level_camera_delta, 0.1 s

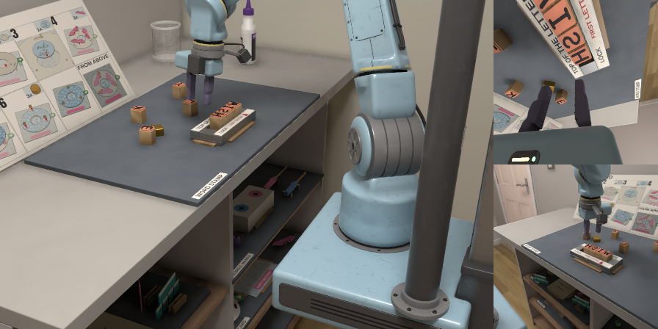R -86 478 1296, -8 99 -8, 75 0 -66, 38. Camera 573, 0 44 90, 100 0 0

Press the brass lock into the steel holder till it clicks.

R449516497492529509500
